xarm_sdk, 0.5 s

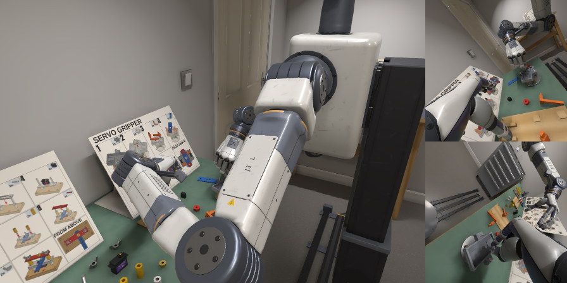R 338 -1 95, 25 8 -96, -22 98 2, 0, tips 15 40 124, 17 51 125, 7 44 73, -10 40 64, -21 39 59. L 402 220 161, 13 -38 -91, -29 87 -40, 96, tips 15 12 123, 21 -106 124, 4 -106 125, -13 -107 122, -28 -104 102. Base. Camera -71 757 596, 48 -78 -39, -86 -52 -1
right.set_servo_cartesian([338.2, -1.4, 95.5, 178.8, 15.3, -167.8])
right.set_gripper_position(0)
right.move_thumb(14.6, 40.3, 124.3)
right.move_index(16.6, 51.0, 125.5)
right.move_middle(6.6, 43.6, 73.1)
right.move_ring(-10.3, 40.4, 64.3)
right.move_little(-21.3, 39.0, 58.6)
left.set_servo_cartesian([402.0, 220.0, 160.6, -156.2, 0.0, -161.8])
left.set_gripper_position(850)
left.move_thumb(15.0, 12.0, 123.1)
left.move_index(21.1, -105.7, 124.2)
left.move_middle(4.0, -106.2, 125.3)
left.move_ring(-12.6, -106.9, 121.5)
left.move_little(-28.1, -104.4, 102.2)
base.move(0.0, 0.0, 0.0)

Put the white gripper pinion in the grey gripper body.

right.set_servo_cartesian([339.0, -7.2, 93.8, 178.6, 13.2, -173.3])
right.move_thumb(14.8, 33.3, 124.6)
right.move_index(15.8, 59.4, 126.4)
right.move_middle(6.6, 43.5, 71.2)
right.move_ring(-10.2, 40.2, 63.7)
right.move_little(-20.9, 39.1, 57.0)
left.set_servo_cartesian([402.2, 220.0, 160.4, -156.2, 0.0, -161.8])
base.move(-0.1, -0.1, 0.0)
